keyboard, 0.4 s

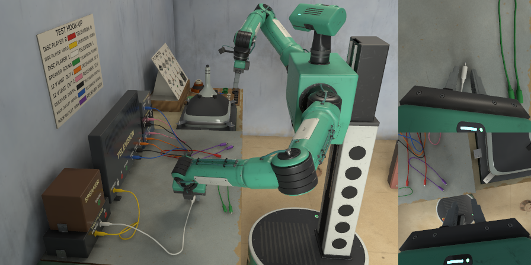R 160 539 1590, -14 99 2, 11 0 99, 30. L -38 789 1064, 9 87 49, 98 0 -17, 27. Base. Camera 809, -1 44 90, 100 2 0

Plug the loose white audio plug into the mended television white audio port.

L> f4
